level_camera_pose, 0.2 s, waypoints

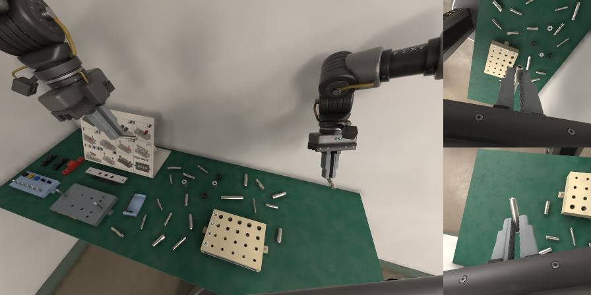R 313 415 284, 5 82 -57, -100 0 -8, 9. L -245 259 292, 22 97 -4, 15 0 99, 9. Base. Camera 725, 0 73 68, 100 0 0
R578604321505582443400500492009 L439565323522597496515500599009 B500500500

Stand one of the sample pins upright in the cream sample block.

R578604321505582443400500492000 L439565323522597496515500599000 B514500459
